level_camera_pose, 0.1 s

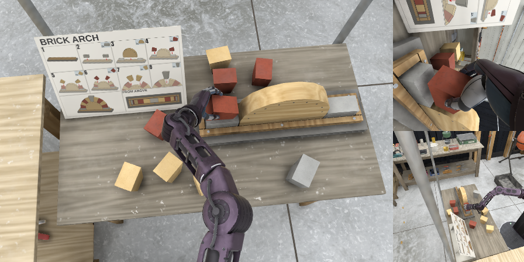R 56 959 398, 74 67 8, -10 -1 99, 49, tips 14 10 104, 18 71 105, 4 71 105, -10 71 102, -23 66 92. Base. Camera 1873, 0 95 32, 100 0 0
R514740350574567508490499599049t500500500i500500500m500500500r500500500l500500500 B500500500

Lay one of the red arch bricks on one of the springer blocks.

R515741349576565507489501599034t501543483i499474495m499486497r500494499
